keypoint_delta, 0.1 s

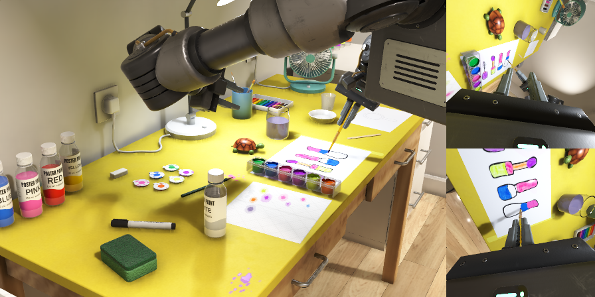R 320 496 1332, -30 94 18, -80 -35 49, 6. L 35 413 1270, 70 47 54, 21 -86 47, 33. Camera 591, 0 40 92, 100 -1 0

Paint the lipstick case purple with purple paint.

R500501500495498503504502497 L500500500
